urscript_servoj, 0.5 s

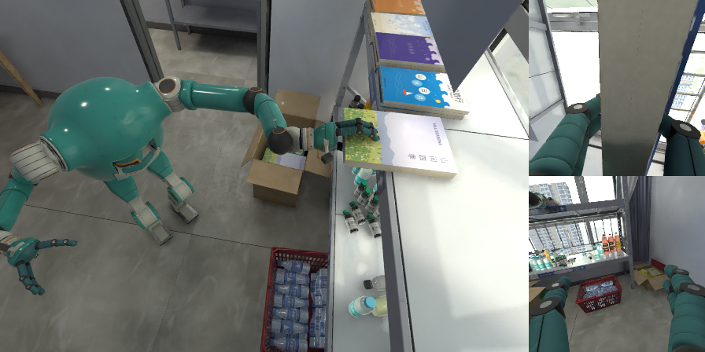R joints -12 15 56 138 120 -51 31, 330 -387 767, 91 41 -7, 40 -91 -9, 126, tips 0 -75 146, 12 74 147, -12 74 147. L joints 118 65 -55 74 -8 -74 74, 806 410 1106, 75 63 20, 16 12 -98, 19, tips 0 36 146, 12 0 144, -12 0 143. Torso joints 230. Base. Camera 928 -114 1592, -38 41 -83, 71 70 2
servoj([-0.2093, 0.2608, 0.9702, 2.4043, 2.0954, -0.8972, 0.5463]) # right
rq_move(0) # right
set_thumb([0.000, -0.075, 0.146]) # right
set_index([0.012, 0.074, 0.147]) # right
set_middle([-0.012, 0.074, 0.147]) # right
servoj([2.0660, 1.1278, -0.9586, 1.2914, -0.1477, -1.2941, 1.2864]) # left
rq_move(217) # left
set_thumb([0.000, 0.036, 0.146]) # left
set_index([0.012, 0.000, 0.144]) # left
set_middle([-0.012, 0.000, 0.143]) # left
set_torso([0.230])
set_base([0.000, 0.000, 0.0000])

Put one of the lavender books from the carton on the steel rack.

servoj([-0.2097, 0.2607, 0.9717, 2.4046, 2.0971, -0.8977, 0.5461]) # right
servoj([2.0655, 1.1253, -0.9584, 1.2852, -0.1715, -1.2846, 1.3002]) # left
rq_move(247) # left
set_thumb([0.000, 0.008, 0.137]) # left
set_index([0.012, 0.024, 0.128]) # left
set_middle([-0.012, 0.017, 0.133]) # left
set_base([0.000, 0.000, 0.0001])
